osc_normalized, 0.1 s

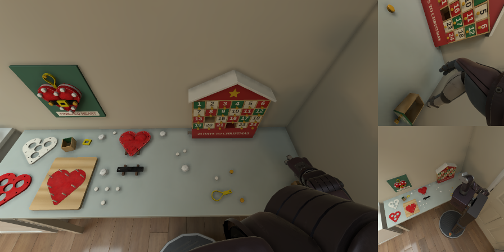R 179 -519 899, -7 -46 -88, 98 -20 2, 71, tips 12 -2 104, 20 81 106, 5 81 105, -8 34 55, -18 33 50. Base. Head -26 52. Camera 116 -36 1522, 56 -27 -78, -44 -90 0

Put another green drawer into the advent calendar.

[-0.082, -0.057, -0.043, 0.064, -0.007, -0.078, -0.76, 0.000, 0.000, 0.000, 0.000, 0.000, 0.000, 0.000, 0.000, 0.000, 0.000, 0.000, 0.000, 0.000, 0.000, 0.000, 0.000, 0.000, 0.000, 0.000, 0.000]
